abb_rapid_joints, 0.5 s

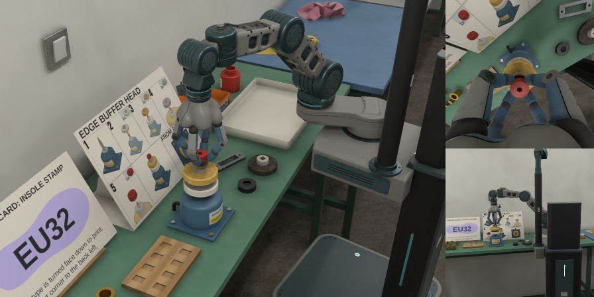R joints -26 -54 36 56 -1 87 -118, 292 538 215, 0 0 -100, -94 -33 0, 34, tips 0 -27 158, 26 0 158, 0 26 158, -26 0 158. Torso joints 572. Base. Camera -439 1491 1030, 47 -68 -55, -82 -57 0
MoveAbsJ [-25.9,-53.8,36.3,56.2,-1.2,87.4,-118.3], vmax, fine, tool0;
g_MoveTo 33.7;
Set_thumb [0.0,-26.8,157.8];
Set_index [26.1,0.0,157.8];
Set_middle [0.0,25.9,157.7];
Set_ring [-25.7,0.0,158.0];
Set_torso [571.6];
Set_base [0.0,0.0,0.0];

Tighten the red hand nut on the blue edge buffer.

MoveAbsJ [-30.2,-48.9,33.3,61.5,0.7,85.1,-52.0], vmax, fine, tool0;
g_MoveTo 15.2;
Set_thumb [0.0,-12.4,151.6];
Set_index [8.6,0.0,149.4];
Set_middle [0.0,6.3,148.5];
Set_ring [-8.1,0.0,148.6];
Set_torso [573.0];
